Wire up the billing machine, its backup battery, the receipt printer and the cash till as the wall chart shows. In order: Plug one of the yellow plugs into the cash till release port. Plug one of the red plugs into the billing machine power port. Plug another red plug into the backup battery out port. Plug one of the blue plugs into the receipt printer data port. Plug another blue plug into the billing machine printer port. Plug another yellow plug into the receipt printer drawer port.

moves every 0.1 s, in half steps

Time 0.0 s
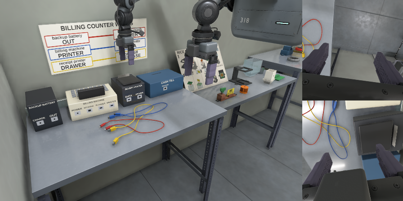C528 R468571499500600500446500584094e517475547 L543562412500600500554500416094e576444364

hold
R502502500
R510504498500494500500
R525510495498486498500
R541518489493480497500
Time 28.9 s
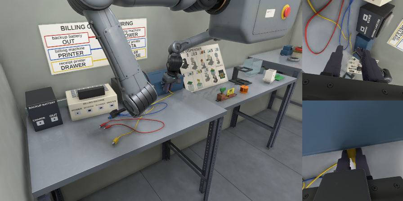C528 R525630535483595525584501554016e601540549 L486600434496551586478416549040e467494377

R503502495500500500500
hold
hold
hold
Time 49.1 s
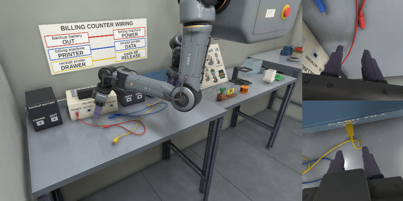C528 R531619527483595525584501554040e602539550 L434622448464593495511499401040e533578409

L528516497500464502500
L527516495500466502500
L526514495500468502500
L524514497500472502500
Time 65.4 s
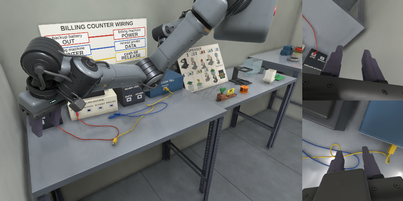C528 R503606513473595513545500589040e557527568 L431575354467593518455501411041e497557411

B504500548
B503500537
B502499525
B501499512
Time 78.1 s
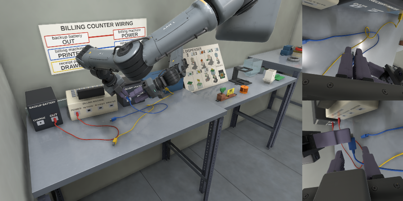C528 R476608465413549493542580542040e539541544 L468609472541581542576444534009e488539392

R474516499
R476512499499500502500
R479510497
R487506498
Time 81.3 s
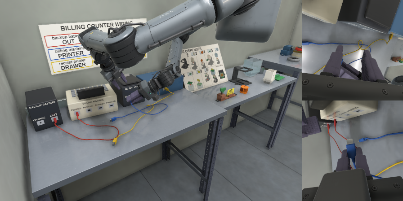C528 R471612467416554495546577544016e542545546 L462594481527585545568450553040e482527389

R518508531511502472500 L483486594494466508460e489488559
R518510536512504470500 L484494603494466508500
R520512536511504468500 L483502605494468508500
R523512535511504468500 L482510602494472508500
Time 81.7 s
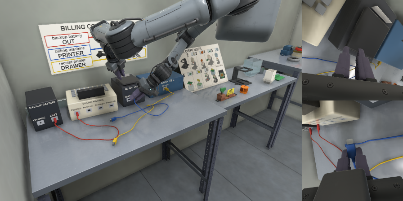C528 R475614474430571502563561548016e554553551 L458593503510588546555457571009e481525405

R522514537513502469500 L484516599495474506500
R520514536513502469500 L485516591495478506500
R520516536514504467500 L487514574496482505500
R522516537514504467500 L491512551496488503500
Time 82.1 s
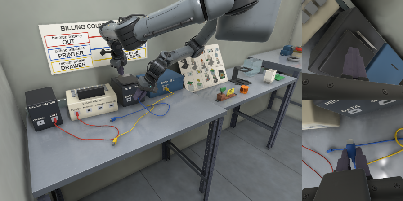C528 R480618482450586511577538552016e567566543 L455596523499590543544462581000e484524427

R522516537513504469500 L496506527498494504500
R522518537513504469500 L497502510
R521520535512504470500 L499502502
R518518531511504472500
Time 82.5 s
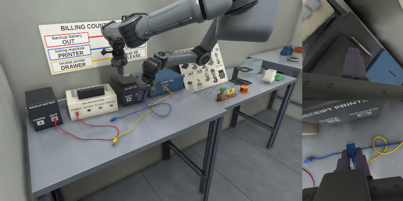C528 R485622490472594520584514552016e573572530 L454597527497591542542463583000e486523431

R516514526510504478500
R512510517507502486500
R506506510504500491500
hold
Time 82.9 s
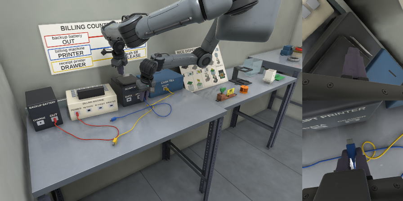C528 R488624495484595526586500551016e572573524 L454597527497591542542463583000e486523431

hold
hold
hold
hold
R482506496 L500504500
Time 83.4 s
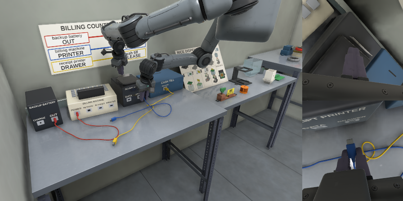C528 R488625494485595526586500551016e572572524 L454597527497591542542463583000e486523431

R463512493498500499500 L500508500
R445516489 L498510499
R442522487498500499500 L498510499
R449518491 L498510499
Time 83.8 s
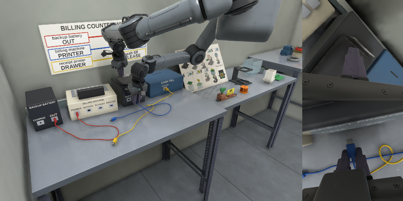C528 R476629492486596525586499551016e562568522 L454599527497591542542463583000e486524431

R463512498 L497510501
R476508504 L499512502
R485504508 L500512500
R490500511 L498512499
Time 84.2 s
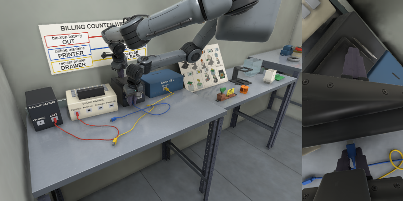C528 R471630493485596525586500551016e556564521 L454602527497591542542463583000e487525432

R491498514e489494508 L498510499
R491498514 L500508500
R491498514 L500506500
L500508500
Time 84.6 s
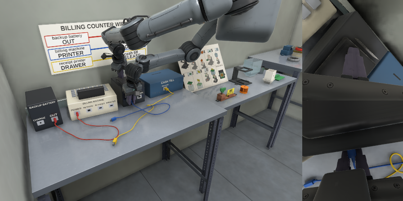C528 R470630495486596524586500552016e554563522 L453603527497590543542463583000e487525432

hold
hold
L504514497
R496498509 L504522495
R492496516503502504500 L506528492498498499500
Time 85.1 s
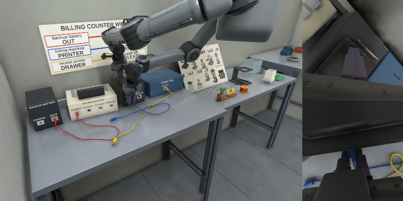C528 R470630495486596524586500551016e554563522 L453602527496590543543462582000e487526432

R488494521 L507534490
R484492528505502503500 L507536490
R483492532507502503500
hold
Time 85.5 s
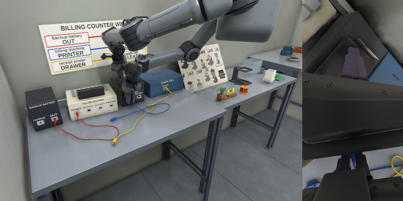C528 R468630496485596525586500551016e554563523 L453602527496590544542461582000e487526431

R490492522505502503500
hold
hold
R487490527507502503500 L511538486
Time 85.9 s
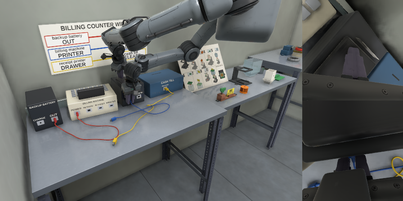C528 R468630497485596525586500550016e554563523 L453602527496590544542461582000e487526431

R483488532507504503500 L512542484
R482488533507504503500
R482488533
hold
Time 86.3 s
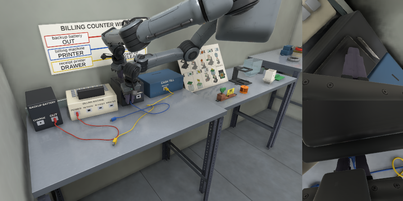C528 R467630497486596525587500549016e553562522 L453602527495589545542461582000e487527430

hold
hold
R494492517505500503500 L511534486
R496494509504500502500 L507526490
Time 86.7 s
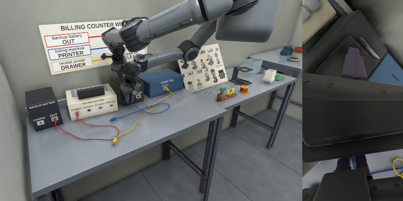C528 R467630498486596525587500549016e553562522 L453602527495589545542461582000e487527430

R499498502502500501500 L505518494
R502500496500500500500 L504510497
L501508498
R503500495498500499500
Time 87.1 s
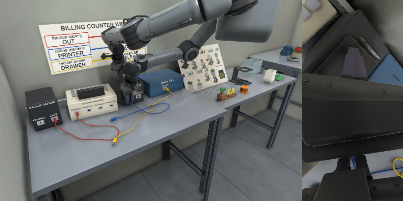C528 R467630498486596526587500549016e552562522 L453603527496590542542463583000e487525433

hold
hold
R503500495500500500524
hold
hold
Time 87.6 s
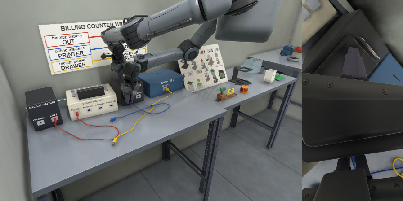C528 R467630498486596525587500549016e552562522 L453603527497591542542463583000e487525433

hold
L502508496
hold
R503500499 L502506496500500500512
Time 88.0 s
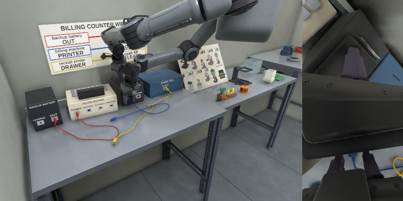C528 R467630497486596525587500549040e553562522 L453603527496590542542463583000e487525433

R504486495 L502496496
R507470490 L502482496498500499531
R511458477 L500464500
R517456466 L497456501500500500540
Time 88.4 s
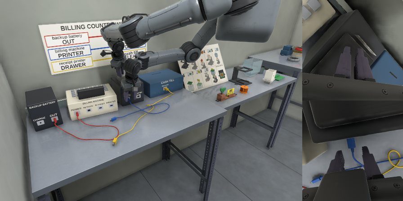C528 R469623494486596525587500549040e555564520 L453597527497591542542463583021e486524432

R517466464 L498464499
R513480473 L501476498
R508492488 L501486503
hold
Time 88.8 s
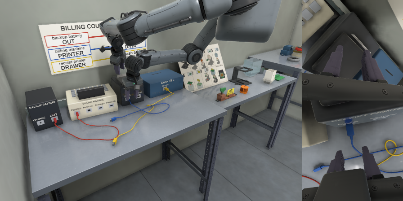C528 R472619489486596525587500549040e557565517 L453593527497591542541463583040e485521431

hold
R500500500
B500500501
B500500511
B500500528
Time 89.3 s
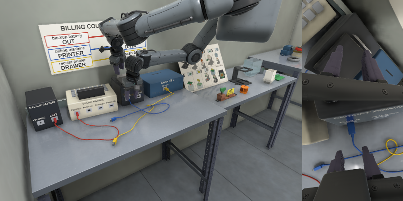C528 R471619486486596525586500551040e556565516 L451592524496591542540463584040e485521430

B500500544
B500500555
B500500557
B500500551
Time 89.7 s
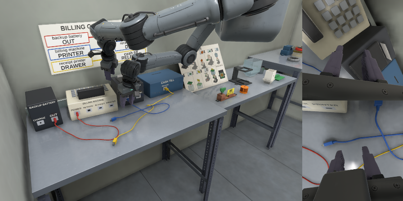C528 R467619466482596522577500564040e547565510 L442593500489591541525463589040e490521414

L502500501 B500500537
B500500519
hold
hold
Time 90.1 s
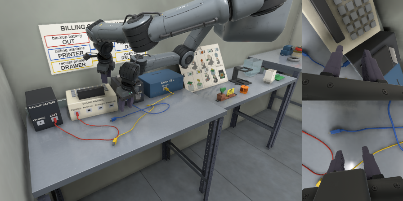C528 R467619460481596521573500568040e543565507 L440592492487591540521463590040e494521407

hold
hold
hold
E488502
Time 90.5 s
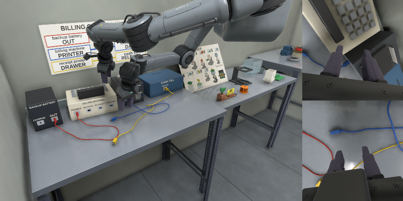C528 R467619460481596521573500568040e543565507 L440593492487591540521463590040e494521407

E463505
E430510
E399514
E381517
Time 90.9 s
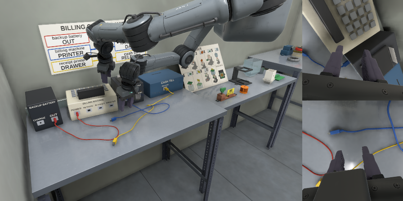C528 R467619460481596521573500568040e543565507 L440593492487591540521463590040e494521407

E379518
E394516
E423511
hold
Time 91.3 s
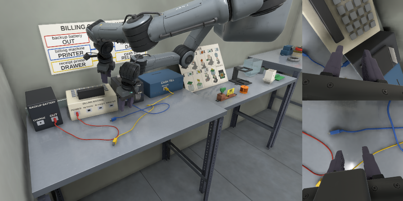C528 R467619460481596521573500568040e543565507 L440593492487591540521463590040e494521407

hold
hold
hold
hold
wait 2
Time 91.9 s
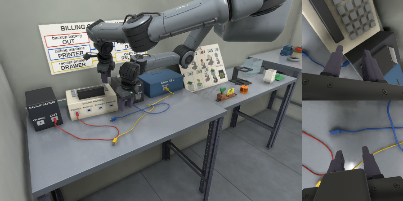C528 R467619460481596521573500568040e543565507 L440593492487591540521463590040e494521407

R500498500496496502500 L503498490500494498500
R500496500492490505500 L506494477498488496500
R502496502486482505500 L506492463495480494500
R504494502483478506500 L509494453495474492500
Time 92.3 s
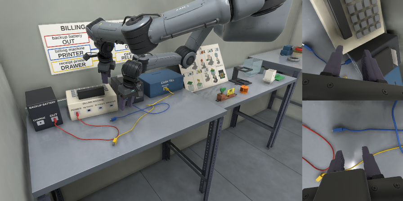C528 R467618460476596512566508575040e546567510 L441591486485592537509464593040e493522403

R504492500481474508500 L511500447493470491500
R504492498479474510500 L512506444493468489500
R504492500479474510500 L511514449493468491500
R504490500479472510500 L509524451493468491500
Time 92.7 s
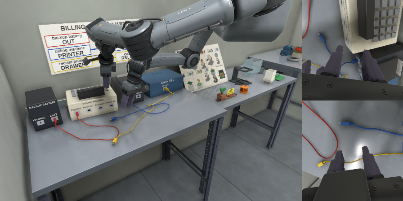C528 R468616460468594491549525584040e553571516 L443593475484595528484469594040e494525395

R504490500479472510500 L511534455493468489500
R504490500479472508500 L510542457493468489500
R506490499479472508500e518506518 L508552461493466491500
R506490499479474510500 L508562463493466491500
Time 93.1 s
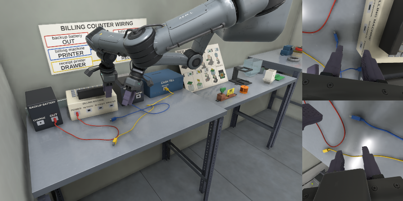C528 R469613459466589469528541587040e558573520 L445603465486597519458476588040e496529392

R506490501479474510500 L509570467493468491500
R506490499479472508500 L507576471493468491500
R506490499481474508500 L505578475493470491500
R506490501483478508500 L504574481495474492500
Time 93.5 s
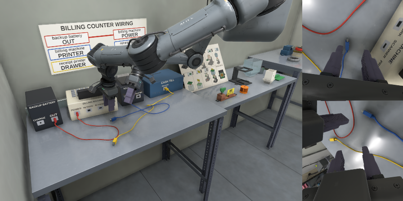C528 R471611459468580449507556583040e560574525 L447620459489599511437484576040e499535395

R506492501486484505500 L505558487497482494500
R504496500490490503500 L503536492498488496500
R500498498496494502500 L499516494
hold
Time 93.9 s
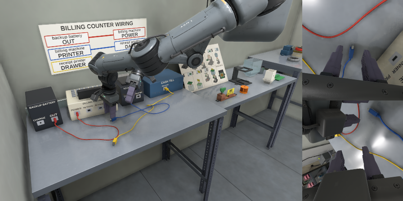C528 R471610460470576443500560580040e561574526 L447627458491599509431487571040e500538398

L500500500
hold
L500500500500500500476
hold
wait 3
